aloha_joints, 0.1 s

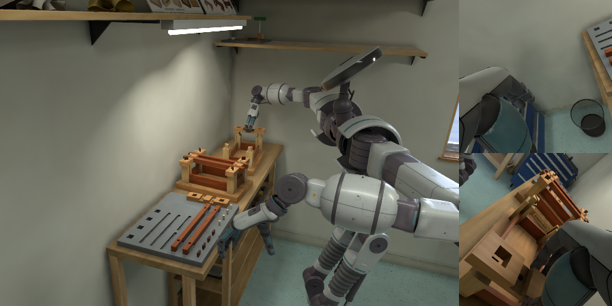R joints 104 97 -97 53 133 -91 -123, 366 -921 204, 20 -7 -98, 31 95 0, 43, tips 21 27 153, 30 89 154, 6 90 154. L joints 105 104 -88 131 72 -58 32, 479 497 266, 0 0 -100, -100 0 0, 119, tips 22 14 152, 30 -130 154, 6 -130 154. Torso joints 528. Base. Camera 563 1358 920, -2 -93 -37, -100 2 2
[1.835, 1.822, -1.540, 2.288, 1.262, -1.016, 0.557, 1.00, 0.022, 0.014, 0.152, 0.030, -0.130, 0.154, 0.006, -0.130, 0.154, 1.814, 1.686, -1.695, 0.917, 2.329, -1.592, -2.140, 0.36, 0.021, 0.027, 0.153, 0.030, 0.089, 0.154, 0.006, 0.090, 0.154, 0.528, 0.000, 0.000, 0.000]

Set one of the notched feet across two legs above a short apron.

[1.834, 1.822, -1.540, 2.287, 1.263, -1.016, 0.556, 1.00, 0.022, 0.014, 0.152, 0.030, -0.130, 0.154, 0.006, -0.130, 0.154, 1.814, 1.688, -1.702, 0.917, 2.345, -1.584, -2.163, 0.23, 0.022, 0.045, 0.149, 0.030, 0.078, 0.152, 0.006, 0.084, 0.152, 0.528, 0.000, 0.000, 0.000]
